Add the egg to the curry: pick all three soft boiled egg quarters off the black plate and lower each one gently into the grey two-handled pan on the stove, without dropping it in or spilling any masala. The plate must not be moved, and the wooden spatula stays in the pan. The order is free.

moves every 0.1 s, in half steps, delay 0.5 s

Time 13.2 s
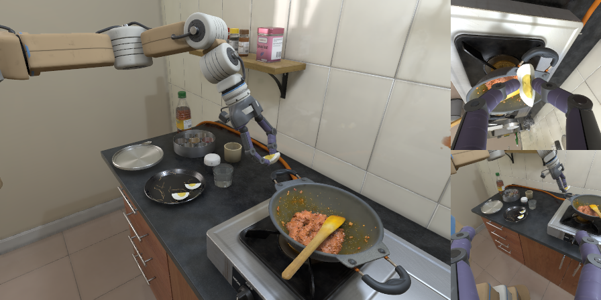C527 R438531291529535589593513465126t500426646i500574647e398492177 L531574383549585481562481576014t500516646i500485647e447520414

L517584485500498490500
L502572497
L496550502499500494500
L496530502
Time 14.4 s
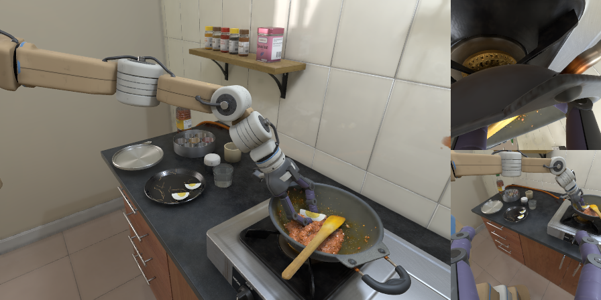C527 R438531291529535589593513465126t500426646i500574647e398492177 L549600366560578485557471577014t500516646i500485647e455534392

L493498502
hold
hold
hold
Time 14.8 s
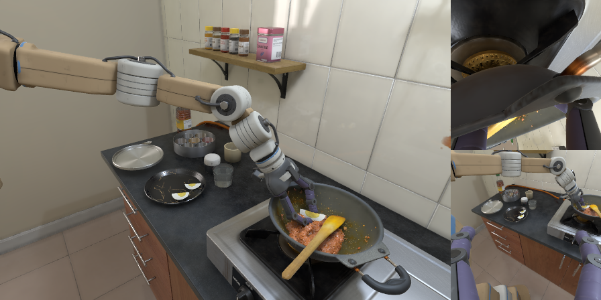C527 R438531291529535589593513465126t500426646i500574647e398492177 L549600366560578485557471577014t500516646i500485647e454534392

Li500502499
Lt500502500i500498499
Lt500505500i500495500
Lt500506500i500493500
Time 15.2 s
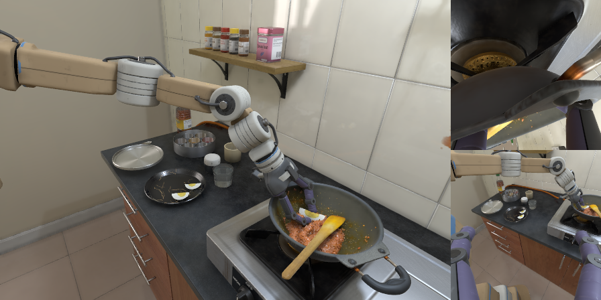C527 R438531291529535589593513465126t500426646i500574647e398492177 L549600367560578485557471577014t500516646i500485647e454534393

Lt500505500i500494500
Li500495500
Li500496500
hold
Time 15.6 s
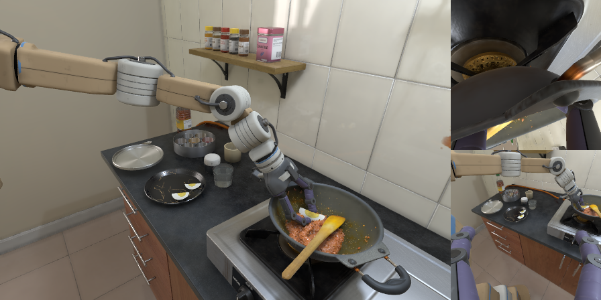C527 R438531291529535589593513465126t500426646i500574647e398492177 L549601367560578485557471577018t500518646i500483646e454534393

hold
hold
L496494499i500498501
L496480499
